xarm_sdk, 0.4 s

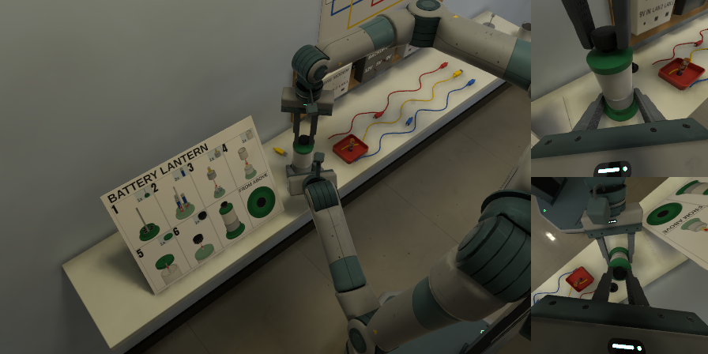R 619 18 160, 0 0 -100, 83 55 0, 29. L 619 17 31, 63 -53 -57, -65 -76 0, 67. Base. Camera 130 745 1123, 40 -46 -79, -76 -65 0
right.set_servo_cartesian([618.6, 17.6, 160.3, -180.0, 0.1, 123.6])
right.set_gripper_position(192)
left.set_servo_cartesian([618.7, 17.4, 30.9, 179.9, -55.1, -40.2])
left.set_gripper_position(447)
base.move(0.0, 0.0, 0.0)

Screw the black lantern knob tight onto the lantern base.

right.set_servo_cartesian([619.0, 18.6, 159.4, -180.2, -0.2, 62.3])
right.set_gripper_position(119)
left.set_servo_cartesian([618.6, 17.2, 30.0, 180.1, -54.9, -40.3])
left.set_gripper_position(363)
base.move(-0.2, -0.1, 0.0)
